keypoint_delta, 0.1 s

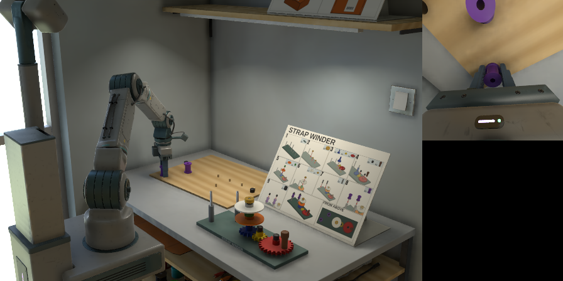R -196 772 2010, 0 100 0, 27 0 -96, 31. Base. Camera 793, 0 30 95, 100 1 0

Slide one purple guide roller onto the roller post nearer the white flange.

R504492494501500496498501505 B500500500
